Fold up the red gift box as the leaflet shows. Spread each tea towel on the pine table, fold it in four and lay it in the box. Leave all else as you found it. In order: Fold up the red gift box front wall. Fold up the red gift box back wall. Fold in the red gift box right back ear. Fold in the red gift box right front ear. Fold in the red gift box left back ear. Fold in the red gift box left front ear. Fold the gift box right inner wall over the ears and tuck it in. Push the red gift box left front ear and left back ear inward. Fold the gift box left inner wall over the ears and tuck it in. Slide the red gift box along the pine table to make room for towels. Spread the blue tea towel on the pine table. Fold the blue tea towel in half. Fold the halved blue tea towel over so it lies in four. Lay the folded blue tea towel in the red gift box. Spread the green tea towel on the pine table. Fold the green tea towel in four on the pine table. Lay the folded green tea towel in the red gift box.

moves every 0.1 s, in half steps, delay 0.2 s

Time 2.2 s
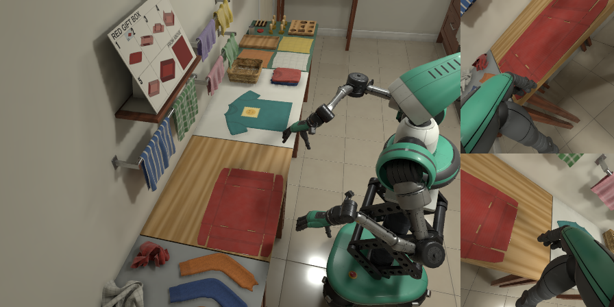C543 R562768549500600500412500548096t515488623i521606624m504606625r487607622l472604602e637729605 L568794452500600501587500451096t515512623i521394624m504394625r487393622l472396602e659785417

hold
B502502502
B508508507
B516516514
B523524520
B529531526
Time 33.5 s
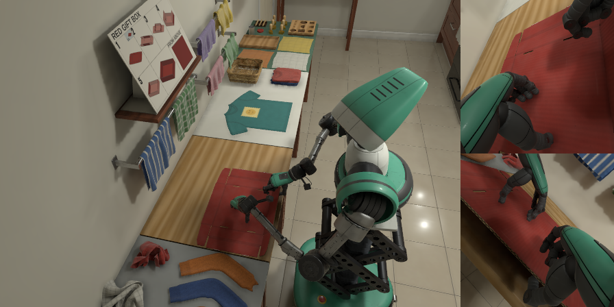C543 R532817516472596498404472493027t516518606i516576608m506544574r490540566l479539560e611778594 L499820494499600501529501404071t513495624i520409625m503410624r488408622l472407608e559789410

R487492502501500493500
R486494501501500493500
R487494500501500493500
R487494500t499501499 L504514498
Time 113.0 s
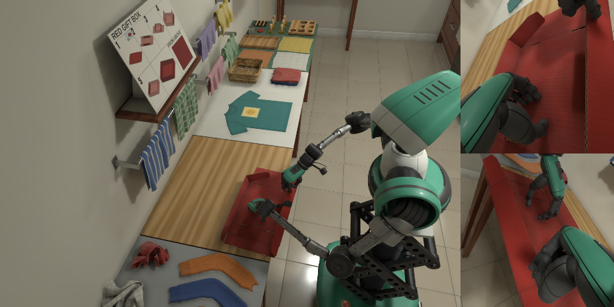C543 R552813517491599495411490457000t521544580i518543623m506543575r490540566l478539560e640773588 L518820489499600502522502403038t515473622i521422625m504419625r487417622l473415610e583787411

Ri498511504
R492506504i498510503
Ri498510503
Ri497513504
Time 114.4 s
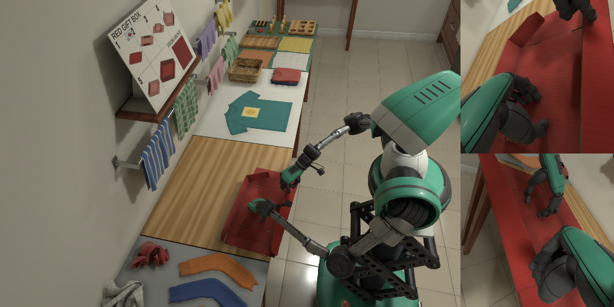C543 R551814518493600496410491458000t521544580i518544623m506543575r490540566l478539560e639773588 L518820489498600502522502403038t515473622i521422625m504419625r487417622l473415610e583787411

Ri497517504 L501538493495502496500
Ri496519504
Ri497516504
Ri497517505
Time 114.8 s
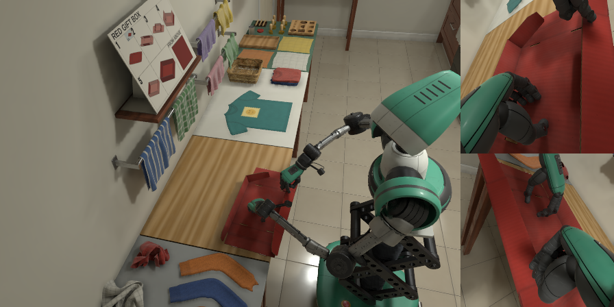C543 R551814518492600496410491458000t521544580i518546623m506543575r490540566l478539560e639773588 L518820489499600502522502402038t515473622i521422625m504419625r487417622l473415610e583787411

Ri496519505
Ri497517505
Ri497516504
Ri497517504
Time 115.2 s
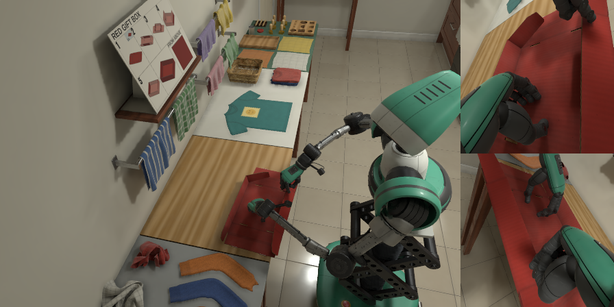C543 R551814518493600496410492458000t521544580i518546624m506543575r490540566l478539560e639773588 L518820489499600502522502402038t515473622i521422625m504419625r487417622l473415610e583787411

Ri497516504
Ri496518504
Ri497516504
hold
hold
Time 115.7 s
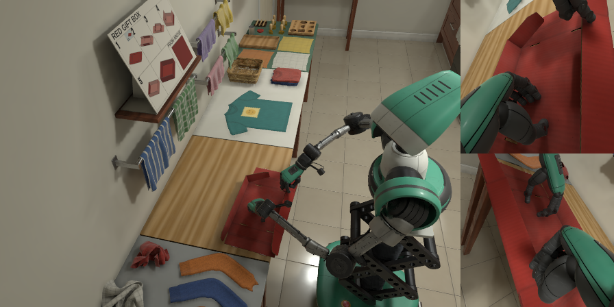C543 R551814518492600496410491458000t521544580i518546623m506543575r490540566l478539560e639773588 L518820489499600502522502402038t515473622i521422625m504419625r487417622l473415610e583787411

Ri497512504
Ri497513504
Ri498510503
Ri498510503
Ri498508503
Ri498509503
Ri498506503
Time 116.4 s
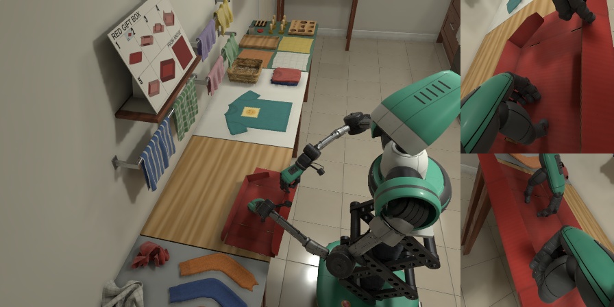C543 R551814518492600496410491458000t521544580i518545623m506543575r490540566l478539560e639773587 L518820489499600502522502402038t515473622i521422625m504419625r487417622l473415610e583787411

Ri499506502
Ri499505502
Ri499503501
Ri499504502
Ri499504502
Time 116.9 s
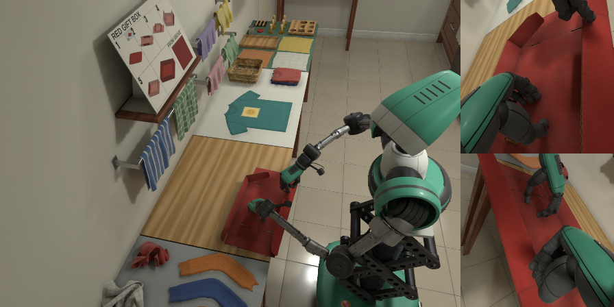C543 R551814518492600496410491458000t521544580i518544623m506543575r490540566l478539560e639773587 L518820489499600502522502402038t515473622i521422625m504419625r487417622l473415610e583787411

Ri499502501
hold
Ri499503501
hold
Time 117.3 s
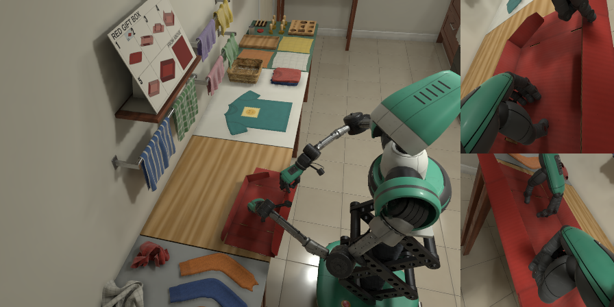C543 R551814518492600496410491458000t521544580i518543623m506543575r490540566l478539560e639773587 L518820489499600502522502402038t515473622i521422625m504419625r487417622l473415610e583787411

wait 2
L504538493
hold
R497504500
R503496497i499504502
R511490493
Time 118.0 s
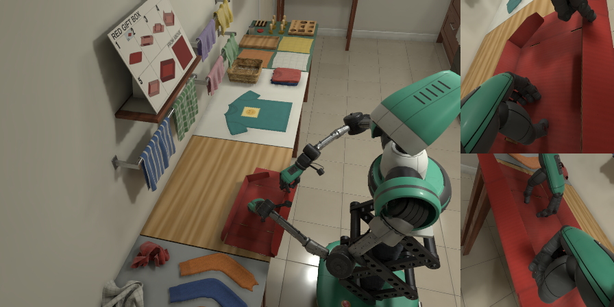C543 R551814518492600496410491458000t521544580i518542622m506543575r490540566l478539560e639773587 L518820489499600502522502402038t515473622i521422625m504419625r487417622l473415610e583787411

R520488488
R529490485i499506502
R535498483i499506502
R540506487i499505501e521494510
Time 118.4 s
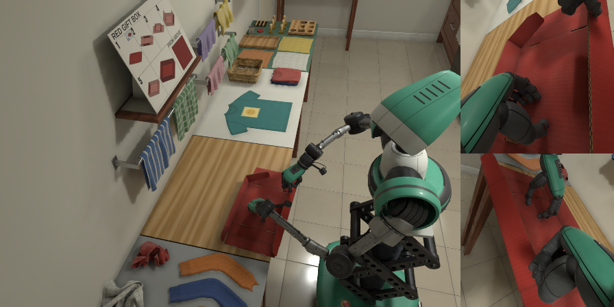C543 R554811516492600496410491458000t521544580i518544623m506543575r490540566l478539560e641773588 L518820489499600502522502402038t515474622i521422625m504419625r487417622l473415610e583787411

R539514494i499505501
R535516506i500502501
R527514520
R523510535i500501500
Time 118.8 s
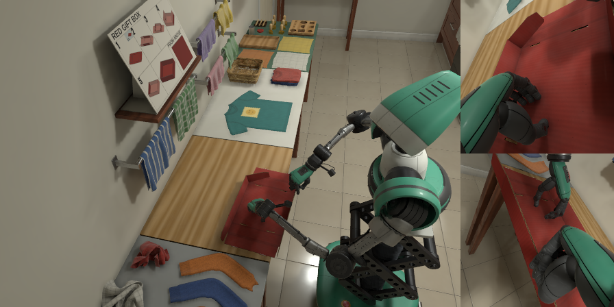C543 R563812514492600496410491458000t521544580i517547624m506543575r490540566l478539560e646771591 L518820489499600502522502402038t515474622i521422625m504419625r487417622l473415610e583787411

R519508542
R515504544
R514504546
R514502546
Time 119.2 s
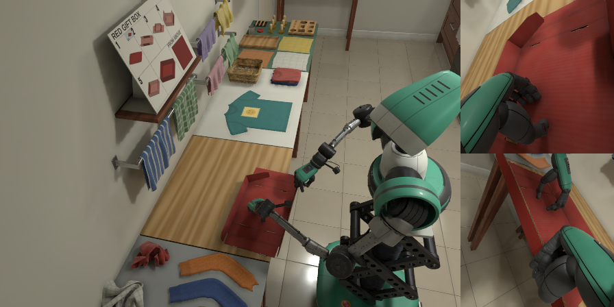C543 R569814522492600496410491458000t521544580i517548624m506543575r490540566l478539560e654764596 L518820489499600502522502402038t515474622i521422625m504419625r487417622l473415610e583787411

R512502544
R511502543
R508502541
R506500534
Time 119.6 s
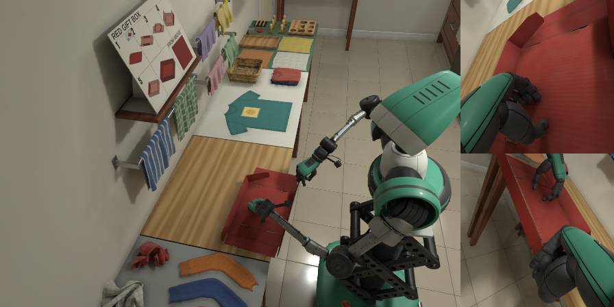C543 R572814531492600496410491458000t521544580i517548624m506543575r490540566l478539560e661754600 L518820489499600502522502402038t515474622i521422625m504419625r487417622l473415610e583787411

R504500527
R500502518
R498502509
hold
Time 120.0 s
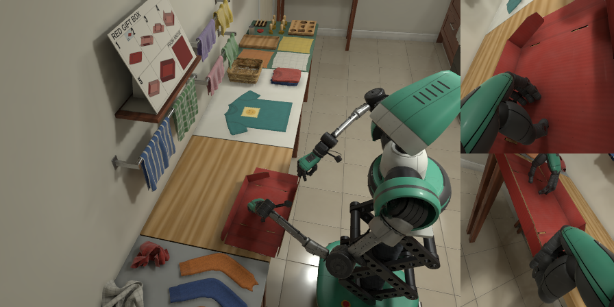C543 R574814538492600496410491458000t521544580i517548624m506543575r490540566l478539560e665748601 L518820489499600502522502402038t515474622i521422625m504419625r487417622l473415610e583787411

hold
hold
R487500502
R479498506
R471496510
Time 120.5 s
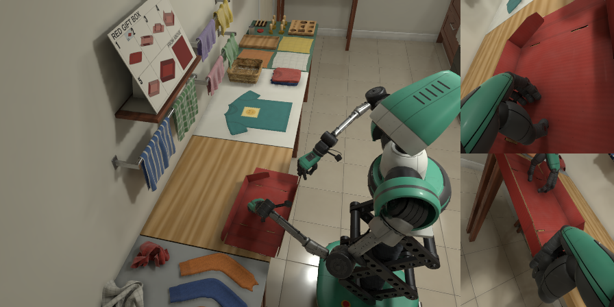C543 R574814538492600496410491458000t521544580i517548624m506543575r490540566l478539560e664748601 L518820489499600502522502402038t515474622i521422625m504419625r487417622l473415610e583787411

R466494513
R461494512
R458494512i499503501
R457496508
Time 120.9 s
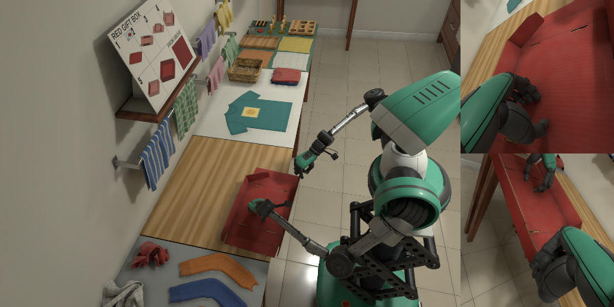C543 R569813540492600496410491458000t521544580i517548624m506543575r490540566l478539560e661751601 L518820489499600502522502402038t515474622i521422625m504419625r487417622l473415610e583787411

R455496504
R454496498
R455496494
R457496490
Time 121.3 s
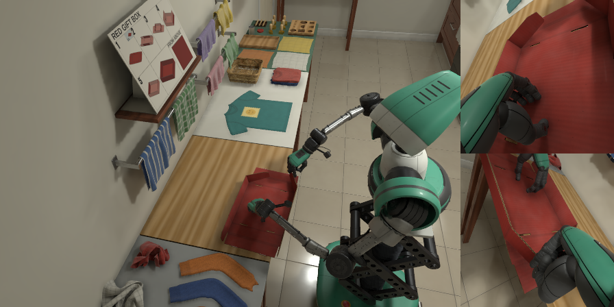C543 R560811542492600496410491458000t521544580i517550625m506543575r490540566l478539560e656757599 L518820489499600502522502402038t515474622i521422625m504419625r487417622l473415610e583787411

R458498485
R461498481i500501500
R462498476
R465498473e463516485
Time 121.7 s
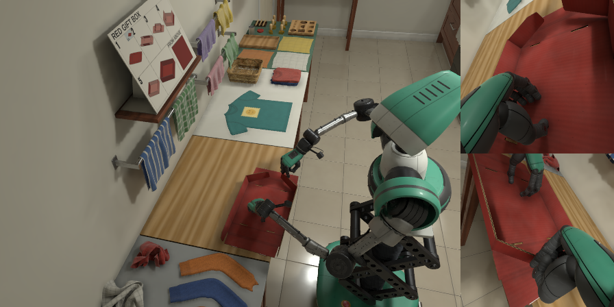C543 R552810539492600496410491458000t521544580i517550625m506543575r490540566l478539560e648762596 L518820489499600502522502402038t515474622i521422625m504419625r487417622l473415610e583787411

R468500470
R473500467i501495499
R478502464i501495498
R481502463i501494498
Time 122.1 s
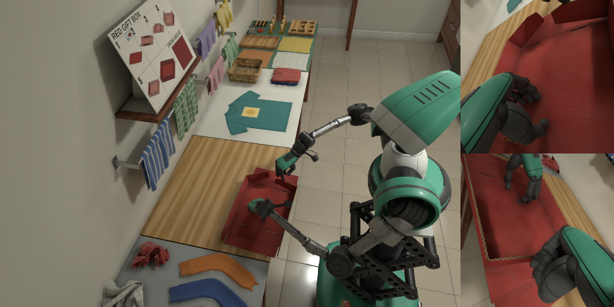C543 R546810533492600496410491458000t521544580i517550625m506543575r490540566l478539560e641766592 L518820489499600502522502402038t515474622i521422625m504419625r487417622l473415610e583787411

R485504462i500497498
R488504464
R493504468i500499499
R495502475
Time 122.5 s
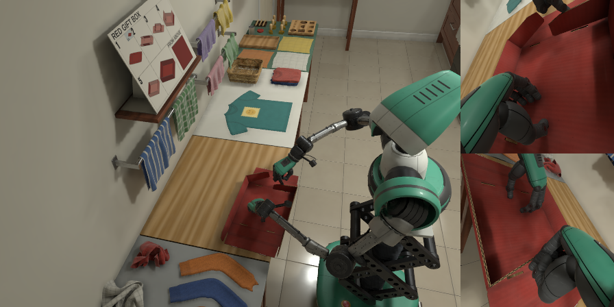C543 R543810525492600496410491458000t521544580i518543622m506543575r490540566l478539560e636770589 L518820489499600502522502402038t515474622i521422625m504419625r487417622l473415610e583787411

R497502482
R496502489
Ri500499500
R497504500
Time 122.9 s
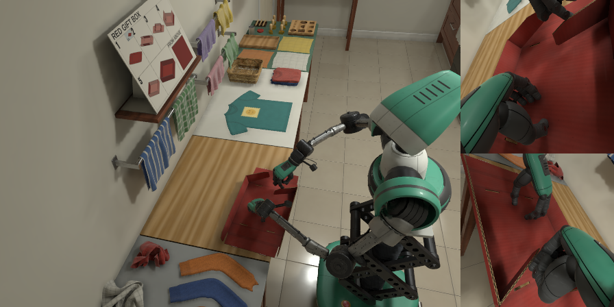C543 R543810520492600496410491458000t521544580i518542621m506543575r490540566l478539560e634771587 L518820489499600502522502402038t515474622i521422625m504419625r487417622l473415610e583787411

Ri500498499
Ri501497499
Ri501497499
hold
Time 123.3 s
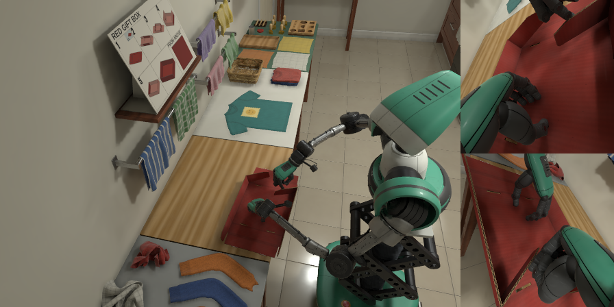C543 R543810520492600496410491458000t521544580i519541621m506543575r490540566l478539560e634771587 L518820489499600502522502402038t515474622i521422625m504419625r487417622l473415610e583787411

Ri500497499
Ri500497499
R496504499
Ri500500499
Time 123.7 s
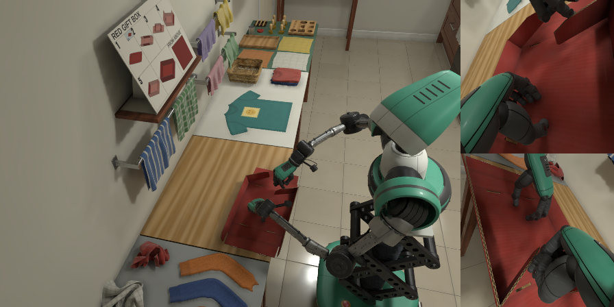C543 R543810520492600496410491458000t521544580i519539621m506543575r490540566l478539560e634771587 L518820489499600502522502402038t515474622i521422625m504419625r487417622l473415610e583787411

Ri499501500
hold
Ri499505502
R496502502
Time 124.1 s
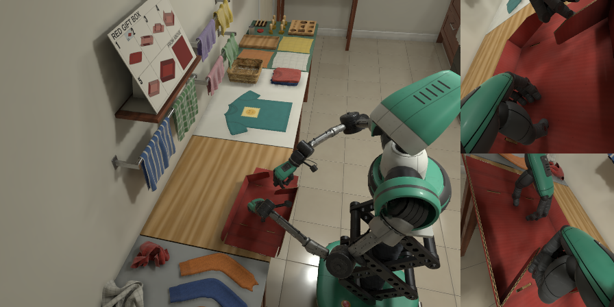C543 R543810520492600496410491458000t521544580i519540621m506543575r490540566l478539560e634771587 L518820489499600502522502402038t515474622i521422625m504419625r487417622l473415610e583787411

R495500509i499503501
R495496519
R497494529i499500500
R499492536
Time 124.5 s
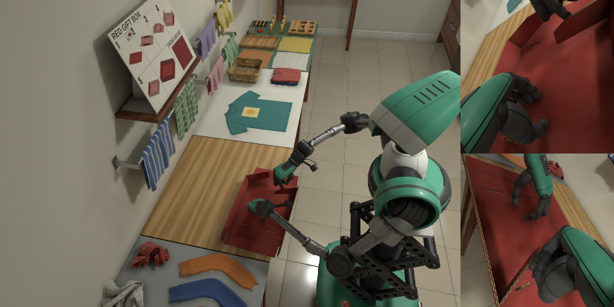C543 R543810522492600496410491458000t521544580i518544622m506543575r490540566l478539560e635771588 L518820489499600502522502402038t515474622i521422625m504419625r487417622l473415610e583787411

R501492543
R505494546i499502501
R514492546i499504502
R519486545
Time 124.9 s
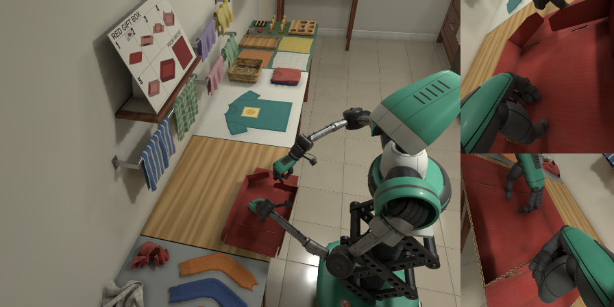C543 R544808530492600496410491458000t521544580i518544623m506543575r490540566l478539560e639767592 L518820489499600502522502402038t515474622i521422625m504419625r487417622l473415610e583787411

R516482534
R506482521
R483484501
R458484488
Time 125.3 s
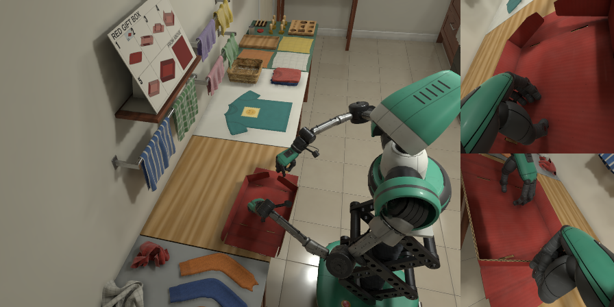C543 R548804538492600496410491458000t521544580i517548624m506543575r490540566l478539560e645762596 L518820489499600502522502402038t515474622i521422625m504419625r487417622l473415610e583787411

R448490477
R454498471501500498500
R459504465
R461508462
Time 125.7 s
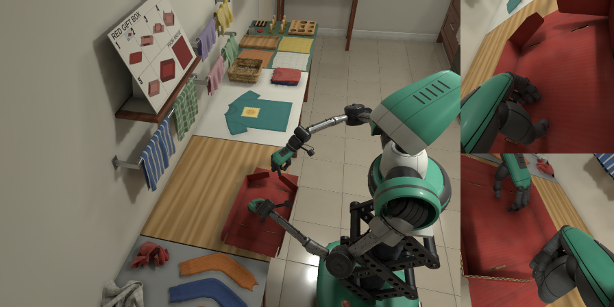C543 R540801533493600496410492458000t521544580i517548624m506543575r490540566l478539560e636765592 L518820489499600502522502402038t515474622i521422625m504419625r487417622l473415610e583787411

R466514463e462512476
R467518464
R470524467
R473532470
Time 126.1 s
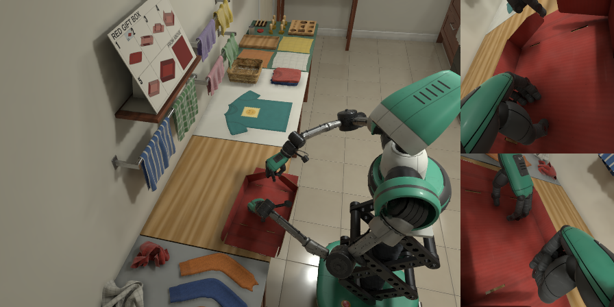C543 R534803526493600496410492458000t521544580i517548624m506543575r490540566l478539560e628768586 L518820489499600502522502402038t515474622i521422625m504419625r487417622l473415610e583787411

R475542477
R479546482
R485544487
R489540491
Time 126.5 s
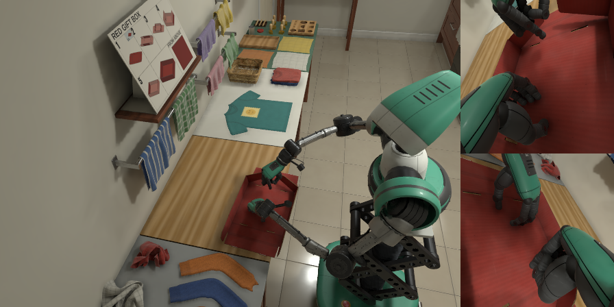C543 R529811520493600496410492458000t521544580i517548624m506543575r490540566l478539560e624772581 L518820489499600502522502402038t515474622i521422625m504419625r487417622l473415610e583787411

R493534496
R493528499
R496520499
R496516499
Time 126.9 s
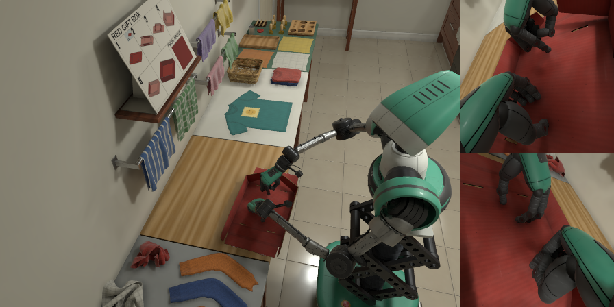C543 R528818519493600496410492458000t521544580i517548624m506543575r490540566l478539560e623774579 L518820489499600502522502402038t515474622i521422625m504419625r487417622l473415610e583787411

R497514500
R497512500
R497512500
Ri500501500
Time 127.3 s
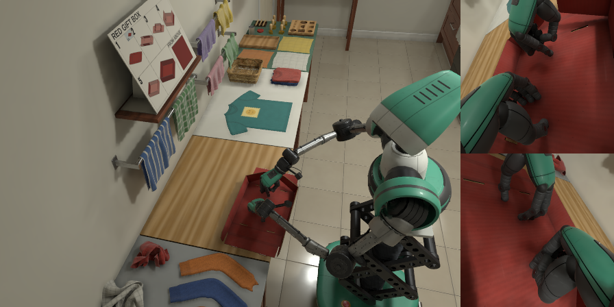C543 R528820519492600496410491458000t521544580i517547624m506543575r490540566l478539560e624775578 L518820489499600502522502402038t515473622i521422625m504419625r487417622l473415610e583787411

hold
hold
L502520494
Ri500501501 L501502493495498496500
L497478495497494497500
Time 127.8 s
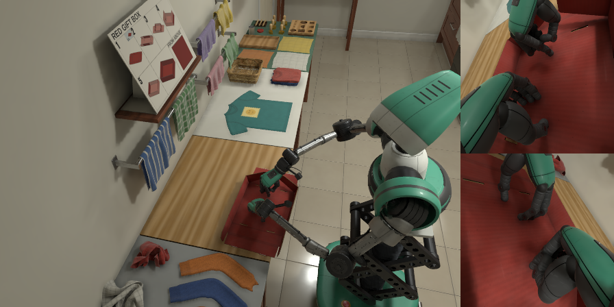C543 R528820519492600496410491458000t521544580i518546624m506543575r490540566l478539560e624775578 L518820489499600501522502402041t515475623i520421625m504418625r487417622l473415610e583787411

Ri499503501 L487454494498492499500
Ri499504501 L468438489500492500500t500503500
Ri499506502 L451440480503490500500i500499500
L440456475503488500500
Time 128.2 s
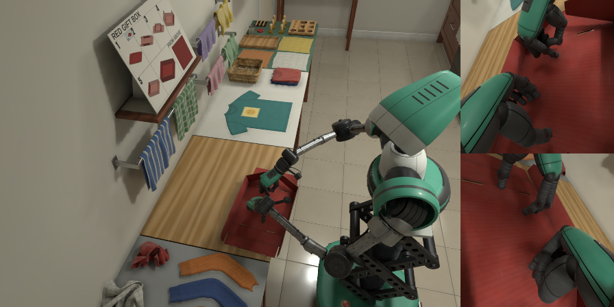C543 R527820519492600496410491458000t521544580i518545624m506543575r490540566l478539560e624775578 L515812487500600500527500404056t515488625i521418625m504417625r487417622l473415610e580785411

Ri499505502 L435472474502488501500
L431480473502488501500
L428484471502488501500
L425490468502488501500
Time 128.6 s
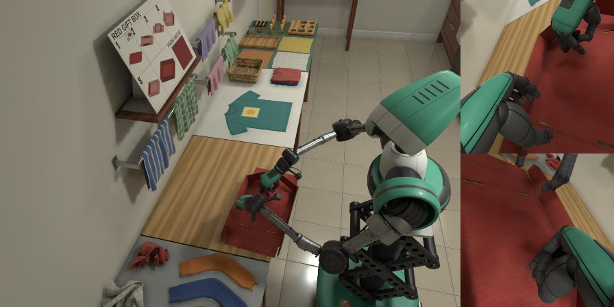C543 R527820519492600496410491458000t521544580i518546624m506543575r490540566l478539560e624775578 L502804482500600502535502406057t515489625i521417625m504417625r487417622l473415610e574779413

Ri499506502 L425496468502488501500
L425500471502488501500
Ri499507502 L428502473500488503500
L434504476500490503500
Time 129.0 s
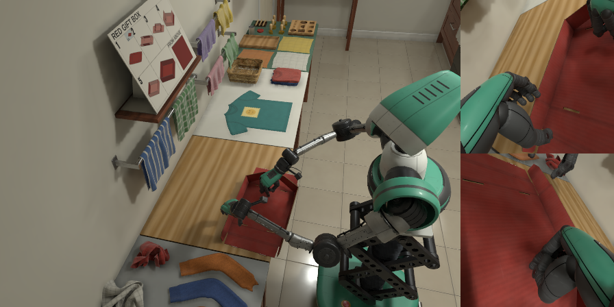C543 R527820519492600496410491458000t521544580i518546624m506543575r490540566l478539560e624775578 L486803475500600503543503410057t515489625i521417625m504417625r487417622l473415610e568772416

Ri499508502 L443506478500492503500
L455506483502494501500
R502510501 L466504487502496501500
L481502495
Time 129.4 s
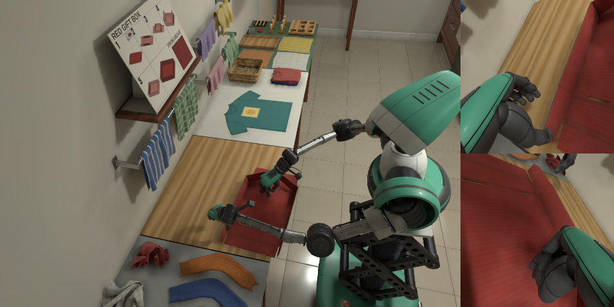C543 R527820519492600496410491458000t521544580i518545624m506543575r490540566l478539560e624775578 L474803470499600504548504413057t515489625i521417625m504417625r487417622l473415610e563763421

Ri498509503
hold
hold
Ri498510503
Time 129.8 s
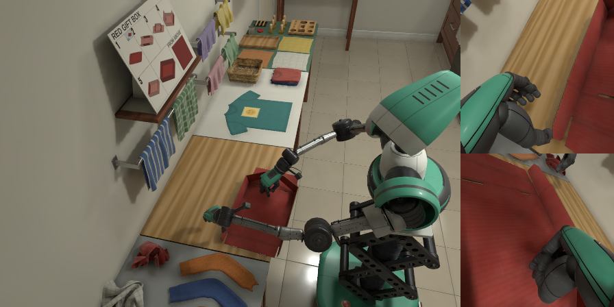C543 R528820519492600496410491458000t521544580i517546624m506543575r490540566l478539560e624775578 L472803469498600504549505413057t515489625i521417625m504417625r487417622l473415610e562761422

hold
L497504500
hold
L497502500
hold
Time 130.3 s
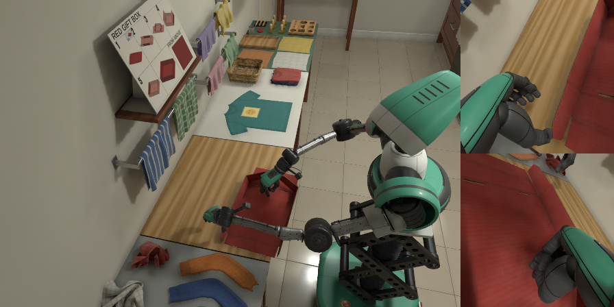C543 R528820519492600496410491458000t521544580i517547624m506543575r490540566l478539560e624775578 L471804469498600504549505413057t515489625i521417625m504417625r487417622l473415610e562761422

hold
Lt501500500
Lt516494501i501490499m500496501r500499500
Lt543470493i502471495m500482502r500489500l498497499
Lt554447477i505451481m500458497r498468496l495487495
Lt538430460i505453475m500445484r496449484l491476488
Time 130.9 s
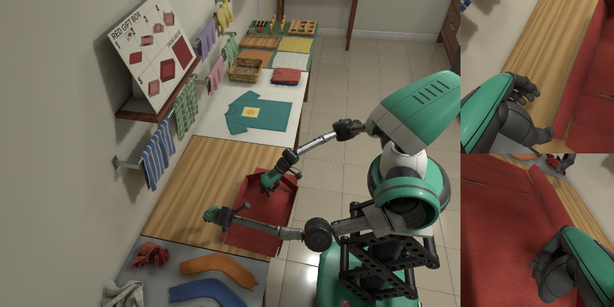C543 R528820519492600496410491458000t521544580i517547624m506543575r490540566l478539560e624775578 L471804469498600504549505413058t533482625i521406625m504411627r487414622l473414609e562761423

Lt501432454i503473482m500454480r496456481l490471482
Lt485455469i501490491m500475484r498476485l492476481
Lt489482488i501495495m500490491r499490491l497490492
Lt498500501i497507507m500501501l499496496
